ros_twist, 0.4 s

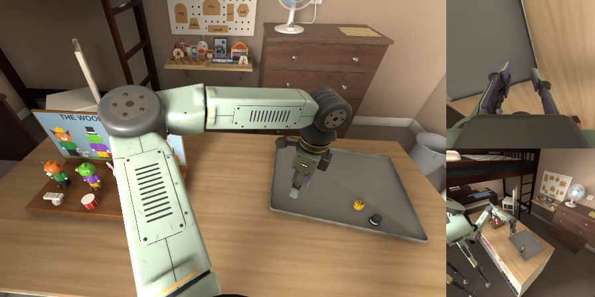R 628 -167 876, 0 0 -100, -88 47 0, 39. Base. Head 5 42. Camera 239 7 1352, 74 6 -67, 9 -100 0

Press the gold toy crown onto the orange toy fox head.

twist: {linear: {x: 0.004, y: -0.290, z: -0.028}, angular: {x: 0.02, y: -0.01, z: -0.23}}
gripper: {position: 0.039}
cmd_vel: {linear: {x: 0.000, y: 0.000}, angular: {z: 0.000}}
head: {pan: 0.00, tilt: 0.00}
